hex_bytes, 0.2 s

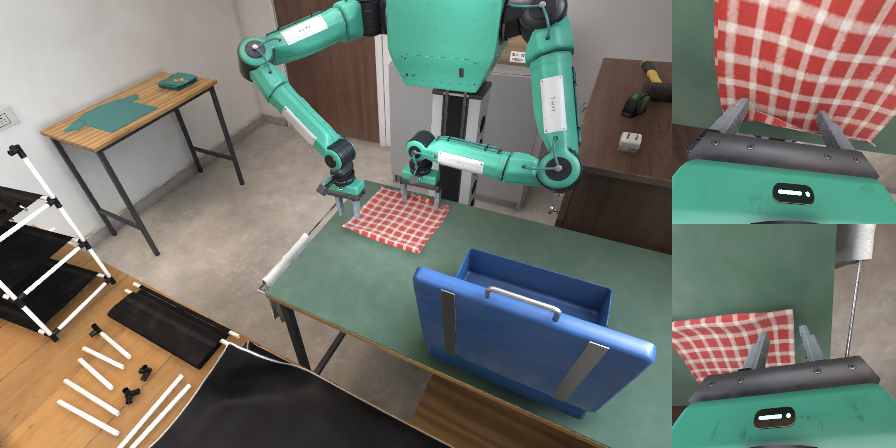R -50 807 987, 4 100 -4, -86 5 51, 45. L 182 842 1056, 1 100 -1, -85 1 52, 101. Base. Camera 1610, -7 65 76, 99 11 0

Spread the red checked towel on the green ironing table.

80080080080080080096375A8047FA80080080014E800800800
